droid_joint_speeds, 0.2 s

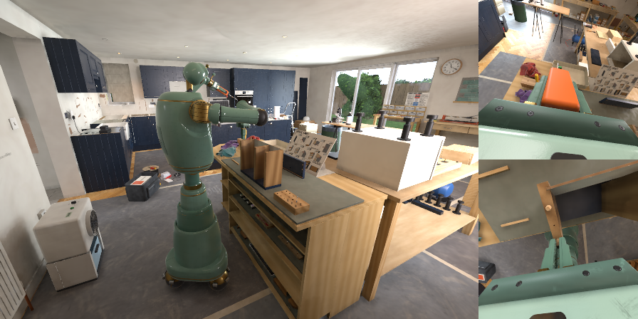R joints 85 18 -82 108 126 -122 131, 380 -29 1122, 1 -1 -100, -1 -100 1, 6. L joints 26 86 23 110 108 -92 46, 443 494 1437, 88 2 -48, 1 -100 -2, 42. Torso joints 447. Base. Camera -253 -1272 1431, 41 85 -32, 90 -44 -1

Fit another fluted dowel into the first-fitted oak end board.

[-0.07, -0.01, -0.02, -0.02, -0.09, 0.03, -0.04, 1.00, 0.00, 0.01, -0.01, -0.01, 0.00, 0.03, -0.01, 0.71, 0.000, 0.000, 0.000, 0.00]
